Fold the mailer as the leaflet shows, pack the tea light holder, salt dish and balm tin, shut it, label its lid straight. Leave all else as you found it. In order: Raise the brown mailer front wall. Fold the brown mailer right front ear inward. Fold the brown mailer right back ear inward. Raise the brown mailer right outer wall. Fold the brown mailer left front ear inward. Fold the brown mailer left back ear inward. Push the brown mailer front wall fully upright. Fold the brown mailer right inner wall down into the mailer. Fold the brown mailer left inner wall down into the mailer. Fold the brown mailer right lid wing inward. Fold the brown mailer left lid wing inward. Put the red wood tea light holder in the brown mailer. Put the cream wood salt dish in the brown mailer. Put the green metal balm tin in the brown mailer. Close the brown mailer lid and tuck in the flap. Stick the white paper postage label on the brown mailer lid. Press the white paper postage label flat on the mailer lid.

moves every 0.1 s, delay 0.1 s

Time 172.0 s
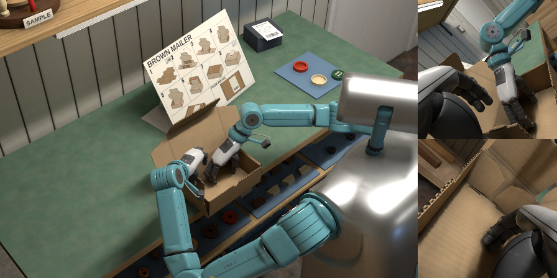C544 R514847574499600501416500446056t515511624i521582625m505583625e604799590 L491813541512593536470538413055t515487624i521418625m504417625e496809442

L463503461501488500500t500501500
L467503465502488499500t500502500
Ri501498501 L480502479501492499500
L492502493
hold
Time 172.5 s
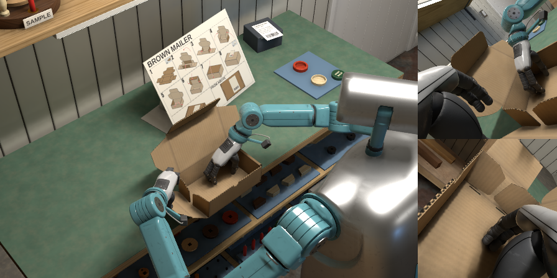C544 R514847574499600501416500446056t515511624i521582625m504583625e604799590 L477813525506591541486541410057t515489624i521418625m504417625e500807428

Rm500503501
L497503499500499499500
Ri501498500 L488509491502495494500
Rm499503501 L479516482505492488500
L476520477506490486500
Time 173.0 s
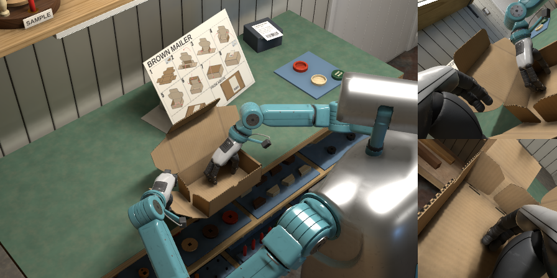C544 R514847574499600500416499446056t515511624i521582626m504583625e604799590 L474815522509590543492544410057t515489624i521418625m504417625e503809426

L478523479505489487500
L485532485503487491500
L492540492502487496500
L500539499501492499500
L505532506
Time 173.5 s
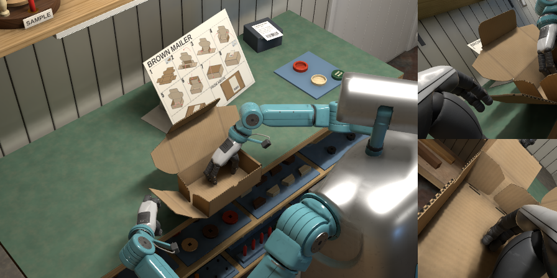C544 R514847574499600501416500446056t515511624i521582625m504583625e604799590 L467830514513584553518550416057t515489624i521418625m504417625e515819423

L509515511500502501500
L512499515500504501500
L514487518501505502500
Ri501499500 L514481520501506503500
L515479521501510504500
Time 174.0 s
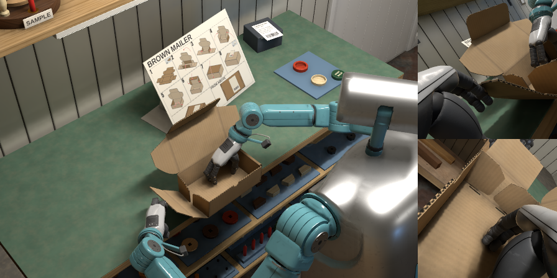C544 R514847574499600501416500446056t515511624i521582625m504583625e604799590 L473832520514583553513552416057t515489624i521418625m504417625e515820426

L514480522501514505500
L513483523502516506500
L513487524502516506500
L513490525501517505500
L512492525501518505500
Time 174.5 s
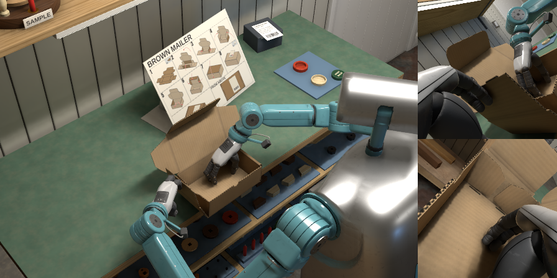C544 R514847574499600501416500446056t515511624i521582625m504583625e604799590 L481823532519584551485554417057t515489624i521418625m504417625e505817437

L513496526500518505500
L514501527500518504500
Rm499502501 L513505528499518503500i500499501
Ri502499500 L511509527499517502500
L508514524500516502500i500497500
